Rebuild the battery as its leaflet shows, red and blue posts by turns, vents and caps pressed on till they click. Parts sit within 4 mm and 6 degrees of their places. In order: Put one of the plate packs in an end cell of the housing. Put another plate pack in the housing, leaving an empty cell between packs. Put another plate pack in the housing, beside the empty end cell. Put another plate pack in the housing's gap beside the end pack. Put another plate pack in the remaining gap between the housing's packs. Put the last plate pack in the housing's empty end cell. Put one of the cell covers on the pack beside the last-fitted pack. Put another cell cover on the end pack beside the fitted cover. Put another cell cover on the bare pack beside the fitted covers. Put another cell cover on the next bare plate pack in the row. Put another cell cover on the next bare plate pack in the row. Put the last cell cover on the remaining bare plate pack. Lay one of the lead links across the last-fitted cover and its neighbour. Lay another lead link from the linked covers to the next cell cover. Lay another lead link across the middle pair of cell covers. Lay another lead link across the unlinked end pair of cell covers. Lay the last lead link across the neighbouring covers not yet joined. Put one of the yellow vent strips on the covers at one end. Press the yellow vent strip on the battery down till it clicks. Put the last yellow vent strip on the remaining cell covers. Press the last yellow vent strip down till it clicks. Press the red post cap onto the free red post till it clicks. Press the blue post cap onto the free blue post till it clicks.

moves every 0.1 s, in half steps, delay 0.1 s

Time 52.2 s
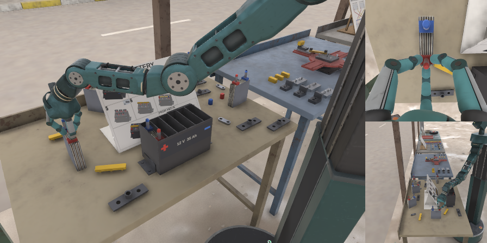C535 R408627418488598517599511511017t500484653i515509653m486508653e498569403

Rt500506500i495497500m501499500
Rt500506499i495497499
Rt500502499i494497499m500500499
Rt500508496i491495495m510494495
Rt500521488i476486482m527484482
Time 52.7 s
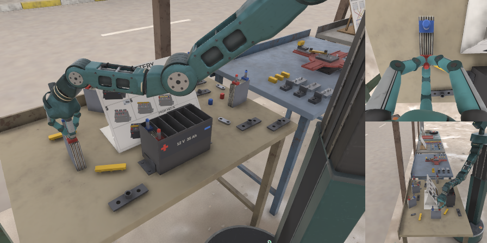C535 R408627418488598517599511511009t500489653i510506653m486508653e498569403

Rt500527482i469482473m534481473
R500500500503500501500t500526483i470483474m532481474
R502498499506500504500i470483474
R502498499510500508500t500525483i469482473m533481473
R503498497517500512500t500526482i468482472
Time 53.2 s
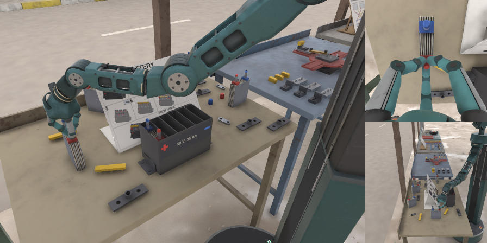C535 R408627418487597519599511511005t500491652i509505652m488507652e499570403

R503480497517500512500t500527482i467481471m534480472
R502450499513500509500t500529480i465480468m535479469
R506418489508496507500t500532476i462479462m538478464
R522400470504488505500t500534474i460477458m540477461
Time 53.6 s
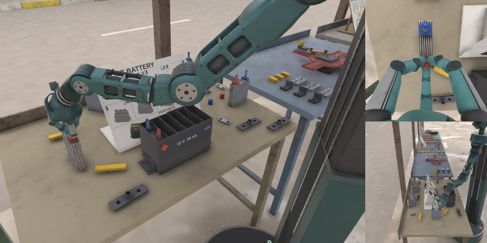C535 R408624418481594528598516512006t500491652i509505653m488507652e503574400

R541400446503478503500
R557420428503472503500
R565438415502468504500t500533474
R567450415501466502500
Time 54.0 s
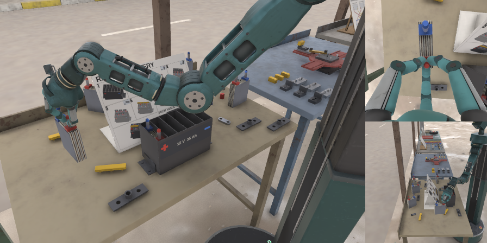C535 R416607408476593526595518526005t500491652i509505653m488507652e509579397

R567452415503466501500
R567452415501466502500
R567452415501466502500
R568452414501466502500
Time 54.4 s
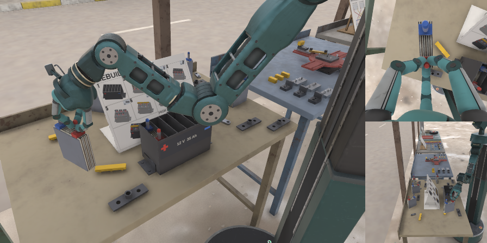C535 R429599390470593519586518548005t500491652i509505653m488507652e517585392

R568452412502464504500
R568452412501464502500
R568454412501466502500
R567454415499466503500
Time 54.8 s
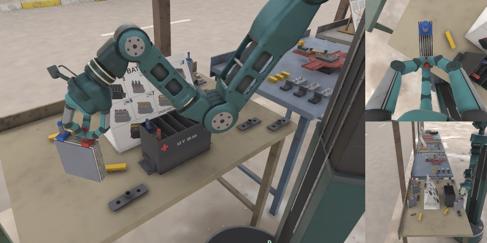C535 R444591372466594511571517568005t500491652i509505653m488507652e521587387

R567454415499464503500
R568452414499464503500
R568452414499466503500
R568452412499466503500i460478457m540477462
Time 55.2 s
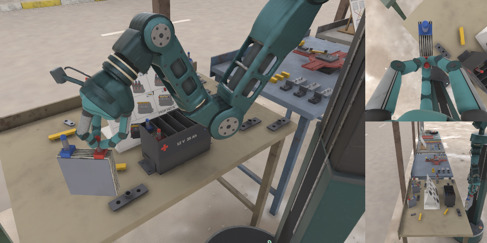C535 R457583353465594503552517584005t500491652i509505653m488507652e522586381

R565454415499466503500
R563456421499468503500
R554462431497472503500
R547468443497476503500
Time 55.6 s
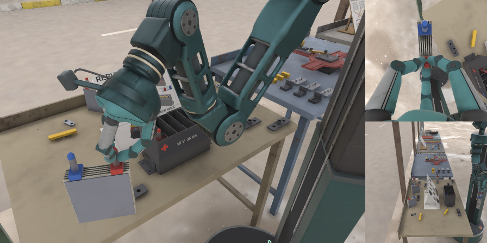C535 R471576335466594494531517594005t500491652i509505653m488507652e522583371

R536472459499482503500
R527478472499486503500
R517484484
hold
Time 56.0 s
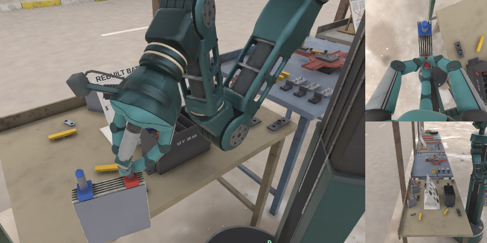C535 R479571325466594489517517597005t500491652i509505653m488507652e522581365

R503490501497498503500
hold
hold
Rm539477463 B500500498
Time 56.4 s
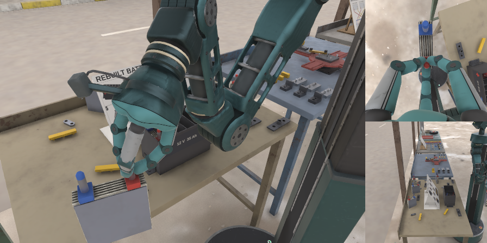C535 R479571324466593488515518597005t500491652i509505653m488507652e522581365

B500500493
B500500485
B500500476
B500500469
